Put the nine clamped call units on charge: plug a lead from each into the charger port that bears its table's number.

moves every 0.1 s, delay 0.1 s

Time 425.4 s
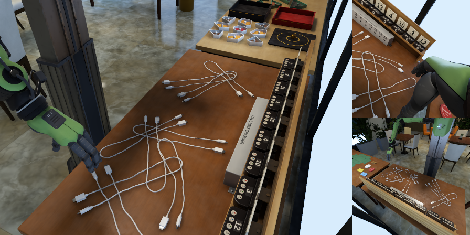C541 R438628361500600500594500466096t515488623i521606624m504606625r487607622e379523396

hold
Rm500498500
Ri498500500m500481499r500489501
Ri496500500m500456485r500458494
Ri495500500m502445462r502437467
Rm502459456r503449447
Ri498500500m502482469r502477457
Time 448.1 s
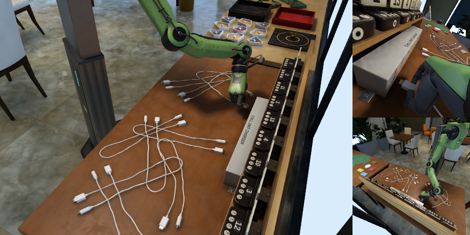C541 R568679473521597487457497410006t517532607i518561608m506546563r490543555e498612492

hold
R504500497500500498500
R507500495500499497500
R508499496
R506499497
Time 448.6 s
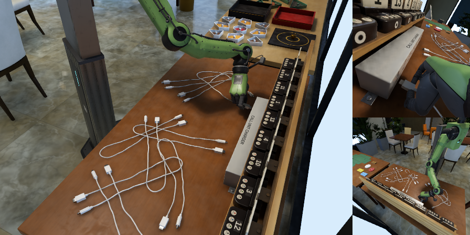C541 R569679471524596487458498409006t517532607i518561608m506546563r490543555e499612491

R505499498501500500500
R505500498
R505500498
R504499498r500500501
R504499498t502509495i503489493
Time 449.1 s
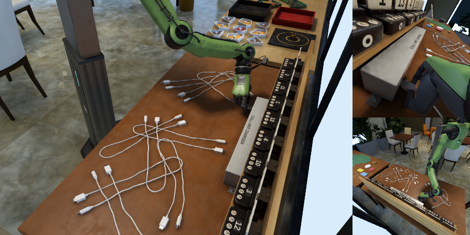C541 R572679470524596488458499409006t517532607i518561608m506546563r490543555e501611493

Rt502511495i503487492
Rt502513494i503485491
Rt503515492i502484489
Rt504517491i503482488
R504500499t504517491
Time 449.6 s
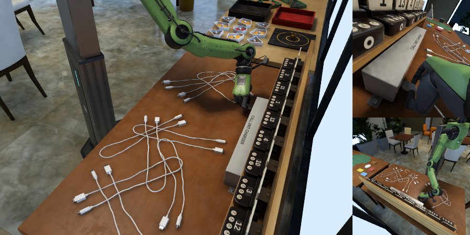C541 R572679470524596488458499409006t516532606i518561608m506546563r490543556e501611493

R505500499501500500500
R506500499
R507500498
hold
hold
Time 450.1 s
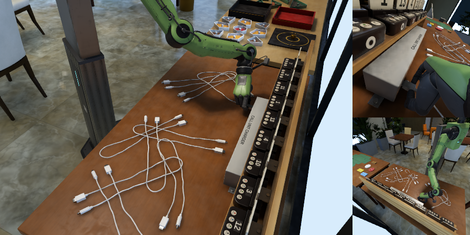C541 R573679470523597489458500409006t517532606i518561608m506546563r490543556e502610493

R505499498500499500500
hold
hold
hold
hold
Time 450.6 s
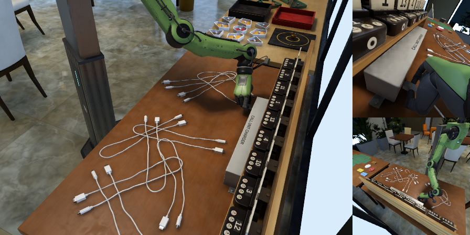C541 R573679470523597489458500409006t517532606i518561608m506546563r490543556e502610493

hold
R505499499
R506499498
R507499498
R507499498501500500500
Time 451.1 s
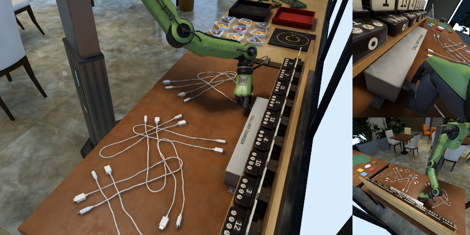C541 R573679469523597489458500409005t517532606i518560608m506546563r490543556e503610493

R507499498
R508499498
hold
hold
hold
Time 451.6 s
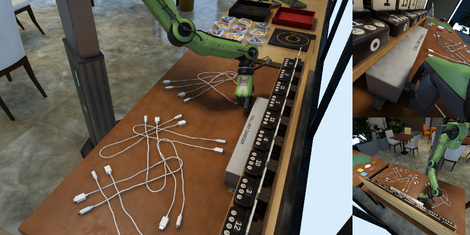C541 R574679469523597490458500409005t516533606i518561608m506546563r490543556e504609494

R505498500t502509496i502490495
R503498501t500500499i500499500
Rt500498500i500501500
Rt500496501i500502499
R501498501500500500500i500502499
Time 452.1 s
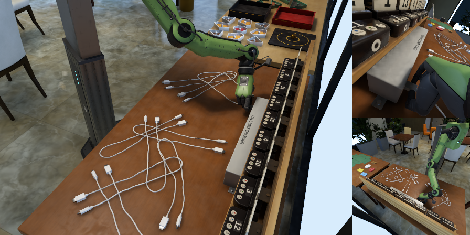C541 R575679469523597490458501409007t515532606i518563609m506546563r490543556e504609494

R499495501499500500500t500498500
R497489502498500501500
R495483503497500501500
R494480505496497501500t501500500m500499503r500499502
R494480507497492500500m500499506r500498506
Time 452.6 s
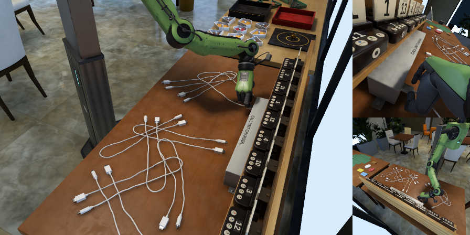C541 R574675470523597487458498409011t516529606i518564608m506546563r490543556e502609492

R497485509498487498500i500501500r500497507
R501491510499483496500t501500500m500500506r500498506
R503494510500482496500m500500505r500499504
R504494511500481496500m500499505r500500503
R504493511500481496500m500500502
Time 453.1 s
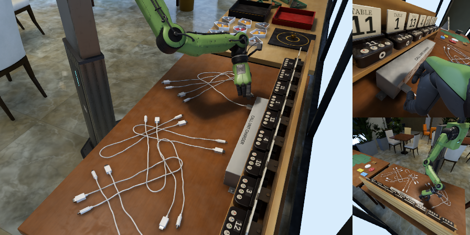C541 R573667475530595491484496401011t517529606i518566608m506544572r490540565e494610483

R503493511499481496500m500500502
R502493511499481497500m500500501
R502493511499481497500
R502492511499482497500
R502493512499482497500
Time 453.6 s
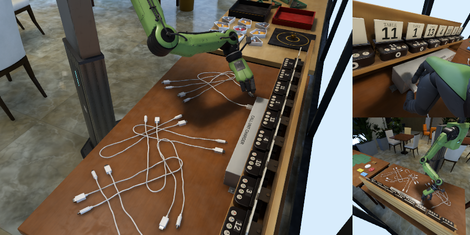C541 R575663481538593501518494402011t517529606i518566608m506544574r490540566e487608474

R502493512499481497500
R501493513499481497500
R500492512499481497500
R500492513499481497500
R500493513498481498500
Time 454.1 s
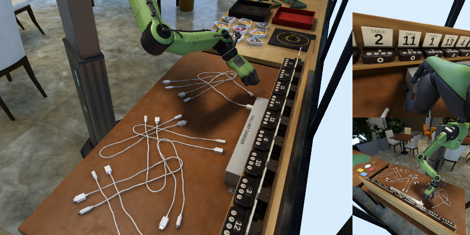C541 R576659487540591511546490412011t517529606i518566608m506544574r490540566e483602466

R500493514498481498500
R500493513498482498500
R499492514498481498500
R499492514498481498500
R499492514498481498500
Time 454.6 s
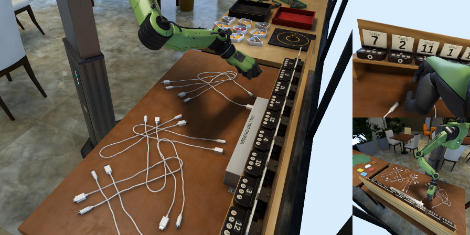C541 R576655495538590522575484436011t517529606i518566608m506544574r490540566e482593459

R499492513498482499500
R498492513497481499500
R498492513497481499500
R498492513498481499500
R498492513498481499500
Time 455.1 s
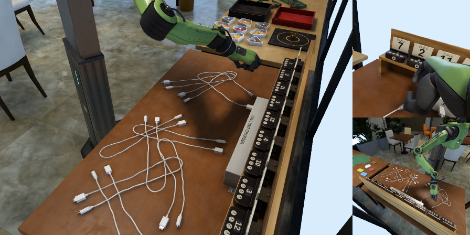C541 R575651502531591529592480465011t517529606i518566608m506544574r490540566e485582454

R497492513497481500500
R497491514497482500500
R497491514497482500500
R497491513497481500500
R497491513497481500500
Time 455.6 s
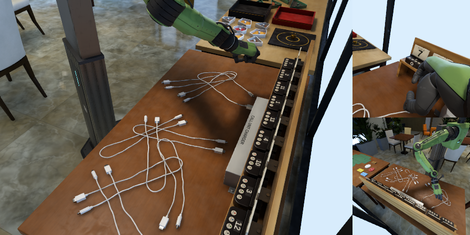C541 R573646509521592533598478499011t517529606i518566608m506544574r490540566e491571452

R496491513497481500500
R495490513496482500500
R495490513496482501500
R495490514497481501500
R495489513497481501500
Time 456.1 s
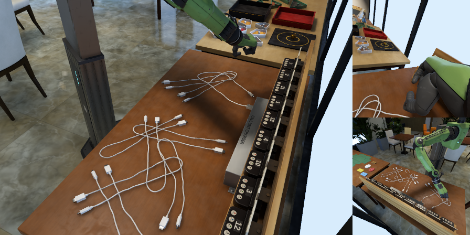C541 R570642516509594532592480533011t517529606i518566608m506544574r490540566e499558453

R495489513496481501500
R495488513496481501500
R494489513496482501500
R494488513496482501500
R493487512496482501500
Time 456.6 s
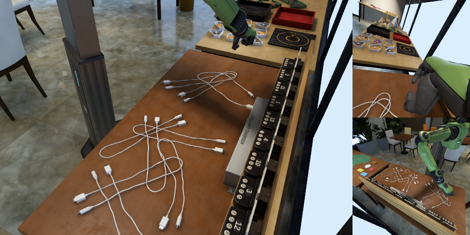C541 R567636522497596527576485563011t517529606i518566608m506544574r490540566e508546459

R493487512496481501500
R493487512496481501500
R493487513496482502500
R493487512496482502500
R492486512496481502500
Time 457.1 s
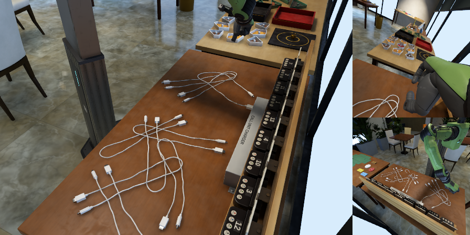C541 R564630528489598518554491584011t517529606i518566608m506544574r490540566e516535468

R491486511496481502500
R491485511496482502500
R491485511497482503500
R490484511497481503500
R489484511497481503500
